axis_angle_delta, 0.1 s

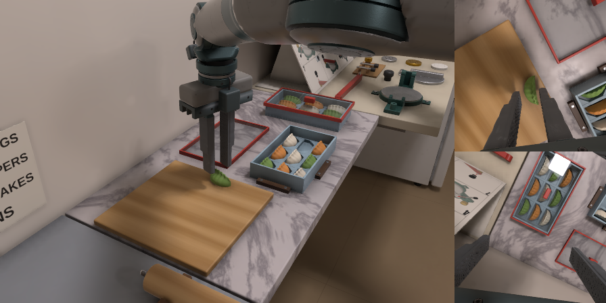R 611 -409 225, 0 0 -100, 0 100 0, 128. L 681 -2 58, 0 0 -100, -63 -77 0, 29. Camera 533 654 473, 17 -85 -50, -98 -19 0

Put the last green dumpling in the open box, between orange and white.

right position: 0.0 0.0 0.0; rotation: -0.75 -0.65 -0.09 0.1
left position: 0.0 0.0 -2.4; rotation: -0.07 -0.17 -0.98 1.3
